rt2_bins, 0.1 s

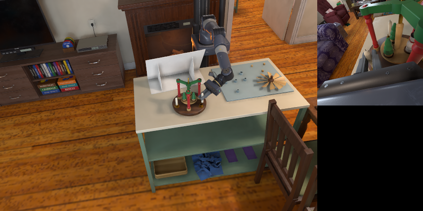R 812 -240 104, 34 -84 -42, -93 -38 0, 13. Base. Camera 1956 -533 1112, -75 1 -67, 11 99 -11

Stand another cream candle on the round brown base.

0 129 126 127 128 129 128 235 128 128 128
